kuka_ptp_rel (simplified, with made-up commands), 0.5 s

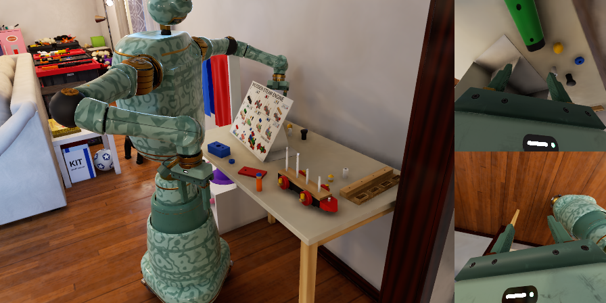R joints 81 95 -93 118 -123 88 -76, 320 -467 181, 0 0 -100, -96 26 0, 68. L joints 70 83 -88 72 139 -89 89, 357 567 139, -5 -31 -95, 99 -16 0, 72. Torso joints 375. Base. Camera 684 -1203 711, -30 85 -43, 95 30 -6

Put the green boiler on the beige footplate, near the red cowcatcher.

R: PTP_REL {A1 -0.01, A2 -0.02, A3 -0.01, A4 -0.07, A5 0.03, A6 -0.03, A7 -0.04}
L: PTP_REL {A1 -10.98, A2 -0.77, A3 -3.24, A4 -15.21, A5 14.00, A6 14.75, A7 0.60}
